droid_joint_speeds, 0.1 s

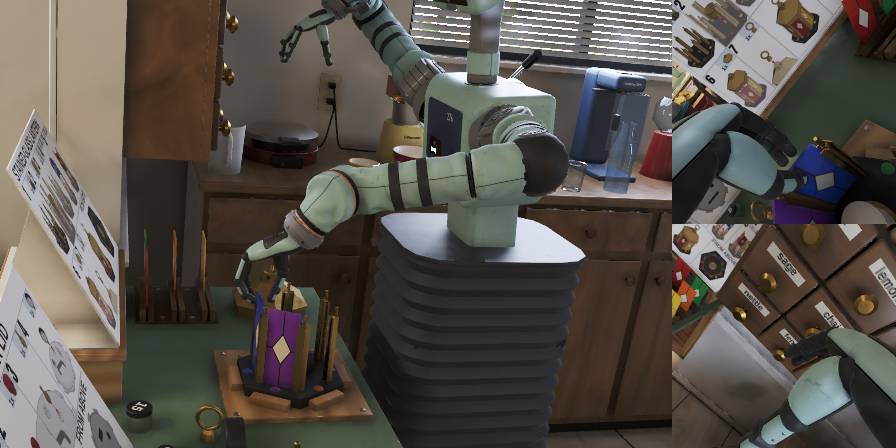R joints 129 96 -75 134 -110 106 -147, 346 -226 448, 0 0 -100, 100 0 0, 81, tips 13 -10 103, 18 89 104, 3 90 105. L joints 59 90 -66 99 95 -43 31, 522 403 158, -1 -4 -100, -99 17 0, 15, tips 13 -25 105, 17 -54 105, 4 -53 105. Torso joints 266. Base. Camera 745 1551 649, -26 -92 -30, -96 24 11

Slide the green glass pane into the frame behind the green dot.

[-0.01, -0.01, 0.00, -0.01, 0.00, -0.01, 0.00, 0.00, 0.000, 0.000, 0.000, 0.000, 0.000, 0.000, 0.000, 0.000, 0.000, 0.29, -0.18, 0.05, 0.07, -0.13, -0.42, 0.55, 0.78, 0.000, 0.000, 0.000, 0.000, 0.000, 0.000, 0.000, 0.000, 0.000, 0.000, 0.000, 0.000, 0.00]
